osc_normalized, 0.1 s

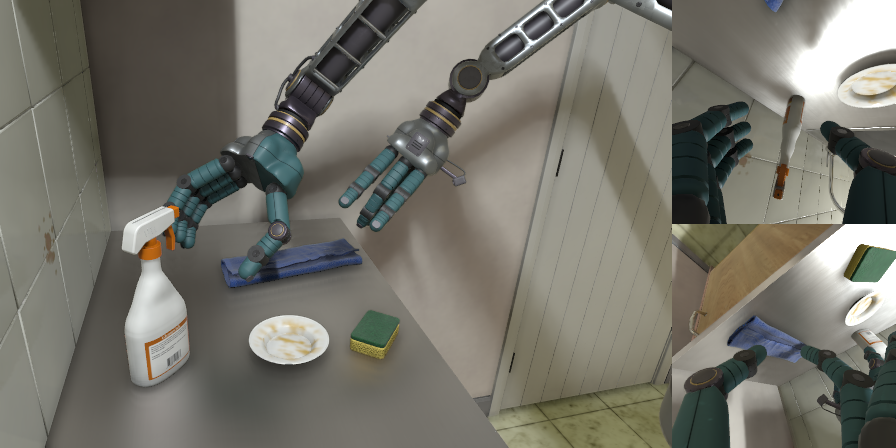R 698 380 144, 14 53 -84, -68 67 31, 59, tips 0 -45 232, 37 164 207, 0 42 235, -37 164 207. L 660 741 155, -25 65 -72, -81 -54 -22, 123, tips 0 79 232, 37 -71 235, 0 -71 235, -37 -71 235. Camera -133 973 553, 78 -48 -39, -50 -86 5

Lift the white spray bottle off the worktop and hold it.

[0.000, 0.000, 0.000, 0.000, 0.000, 0.000, 0.41, 0.000, 0.000, 0.000, 0.000, 0.000, 0.000, 0.000, 0.000, 0.000, 0.000, 0.000, 0.000, -0.028, 0.018, -0.001, 0.027, 0.073, -0.006, -0.17, 0.000, 0.011, 0.000, 0.000, -0.024, 0.000, 0.000, -0.024, 0.000, 0.000, -0.021, -0.001]
